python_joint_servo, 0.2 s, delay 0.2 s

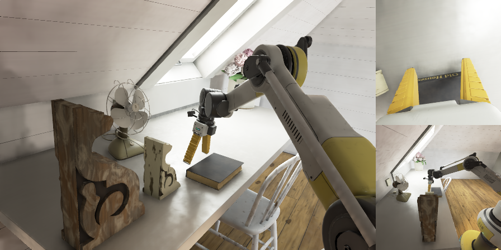R joints 46 64 118 6 84 -43, 582 -535 26, 14 -1 -99, -6 -100 0, 111. Torso joints 21. Camera 125 373 502, 46 -83 -32, -86 -51 8
arm.servo_j([0.803, 1.110, 2.057, 0.099, 1.467, -0.751])
arm.gripper.move(0.111)
torso.move(0.021)

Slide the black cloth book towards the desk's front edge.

arm.servo_j([0.823, 1.087, 2.136, 0.088, 1.463, -0.723])
